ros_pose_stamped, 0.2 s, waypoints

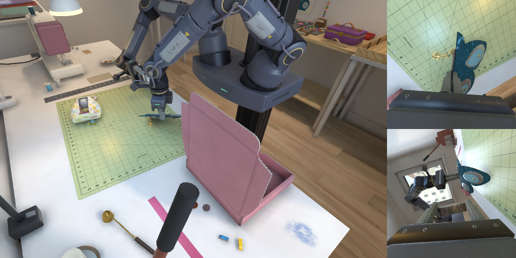R 400 -242 141, 0 100 0, -18 0 -98, 70. L 444 -9 97, -7 -8 -99, -63 -77 10, 4. Base. Camera 768 610 621, -47 -60 -65, -80 60 2
right_pose: {position: {x: 0.4000, y: -0.2421, z: 0.1411}, orientation: {x: -0.703, y: 0.067, z: 0.064, w: 0.705}}
right_gripper: {position: 0.0695}
left_pose: {position: {x: 0.4438, y: -0.0094, z: 0.0975}, orientation: {x: 0.939, y: -0.339, z: -0.018, w: 0.049}}
left_gripper: {position: 0.0035}
base: {forward: 0.0000, left: 0.0000, turn_left: 0.000}

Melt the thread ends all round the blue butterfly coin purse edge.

right_pose: {position: {x: 0.4001, y: -0.2421, z: 0.1410}, orientation: {x: -0.703, y: 0.067, z: 0.064, w: 0.705}}
right_gripper: {position: 0.0599}
left_pose: {position: {x: 0.4424, y: -0.0156, z: 0.1078}, orientation: {x: 0.939, y: -0.338, z: -0.019, w: 0.050}}
left_gripper: {position: 0.0000}
base: {forward: 0.0001, left: 0.0000, turn_left: 0.000}
